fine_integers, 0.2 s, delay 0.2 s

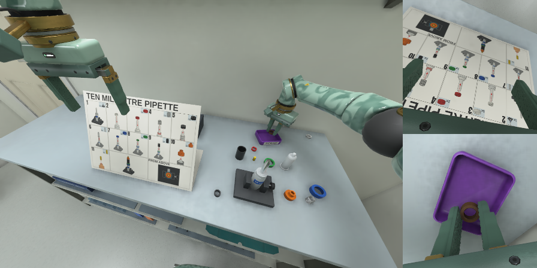R 672 -272 55, 0 -1 -100, 71 71 -1, 22. L 414 261 320, 0 0 -100, 1 100 0, 110. Base. Camera 186 9 485, 71 7 -70, 10 -99 0
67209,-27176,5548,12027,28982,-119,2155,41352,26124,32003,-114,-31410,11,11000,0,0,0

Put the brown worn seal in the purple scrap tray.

66960,-26399,2750,12033,28982,-116,47,41339,26121,32010,-113,-31411,12,11000,3,-1,0
